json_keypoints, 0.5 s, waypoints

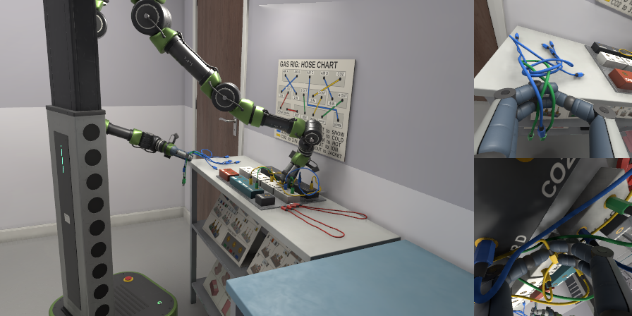R 427 -597 888, -42 28 -86, -89 -32 33, 5, tips 0 -14 130, 12 4 131, -12 13 131. L 414 -54 890, 77 -49 -41, -46 -87 19, 0, tips 0 3 129, 12 -2 131, -12 -3 130. Base. Camera -721 -1387 1334, 72 65 -24, 68 -73 3
{"right": {"points": [477.2, -630.4, 992.1, 438.0, -592.9, 884.3, 415.4, -601.1, 892.6], "thumb": [0.0, -14.1, 129.5], "index": [11.5, 3.9, 131.5], "middle": [-11.5, 13.2, 131.1]}, "left": {"points": [321.6, 4.7, 939.1, 409.4, -63.1, 892.2, 418.6, -45.7, 888.5], "thumb": [0.0, 3.5, 129.0], "index": [11.5, -2.1, 130.7], "middle": [-11.5, -2.6, 130.4]}, "base": [0.0, 0.0, 0.000]}

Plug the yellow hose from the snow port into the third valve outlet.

{"right": {"points": [477.2, -630.4, 992.0, 435.8, -593.7, 885.0, 417.6, -600.3, 891.7], "thumb": [0.0, -10.5, 127.5], "index": [11.5, 2.3, 129.4], "middle": [-11.5, 10.2, 129.1]}, "left": {"points": [321.8, 4.7, 939.1, 409.5, -63.1, 892.2, 418.7, -45.7, 888.4], "thumb": [0.0, -2.7, 124.9], "index": [11.5, 3.3, 127.3], "middle": [-11.5, 2.7, 127.9]}}
